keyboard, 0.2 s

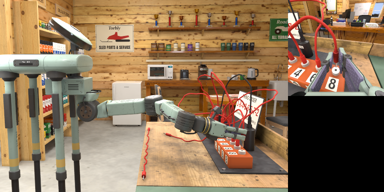R 388 288 1092, 94 26 21, 21 0 -98, 15. Base. Camera 432, 0 12 99, 100 0 0

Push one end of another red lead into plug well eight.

> a2 f10 w1 x15
